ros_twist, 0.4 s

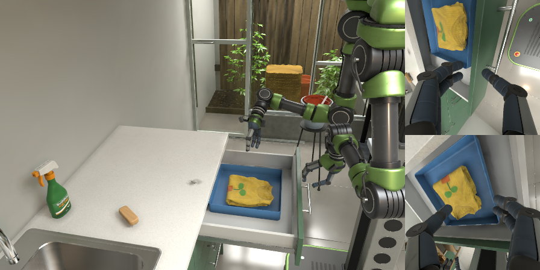R 448 -142 173, 9 32 -94, -26 -91 -33, 75, tips 0 -46 145, 12 45 146, -12 45 147. L 193 64 166, 58 0 -81, -81 0 -58, 34, tips 0 26 146, 12 -25 147, -12 -25 147. Base. Camera 331 1169 994, 22 -84 -50, -97 -23 -5

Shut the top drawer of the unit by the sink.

right_twist: {linear: {x: -0.014, y: -0.101, z: 0.078}, angular: {x: -0.06, y: 0.01, z: -0.40}}
right_gripper: {position: 0.075}
right_thumb: {thumb_x: 0.000, thumb_y: 0.000, thumb_z: 0.000}
right_index: {index_x: 0.000, index_y: 0.000, index_z: 0.000}
right_middle: {middle_x: 0.000, middle_y: 0.000, middle_z: 0.000}
left_twist: {linear: {x: 0.000, y: 0.000, z: 0.000}, angular: {x: 0.00, y: 0.00, z: 0.00}}
left_gripper: {position: 0.034}
left_thumb: {thumb_x: 0.000, thumb_y: 0.000, thumb_z: 0.000}
left_index: {index_x: 0.000, index_y: 0.000, index_z: 0.000}
left_middle: {middle_x: 0.000, middle_y: 0.000, middle_z: 0.000}
cmd_vel: {linear: {x: 0.000, y: 0.000}, angular: {z: 0.000}}
